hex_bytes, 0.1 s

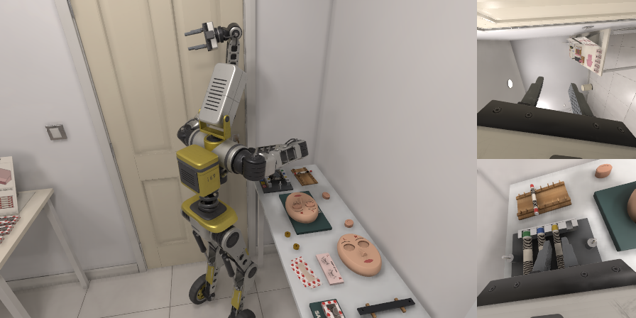R 193 897 1349, 70 71 11, 16 0 -99, 21. L -226 175 1345, -98 15 -16, 19 94 -28, 50. Base. Camera 960, -2 51 86, 100 3 0

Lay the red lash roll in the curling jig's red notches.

8D37BB85C8187FD7EBCEF8008008008008008008B6800800800
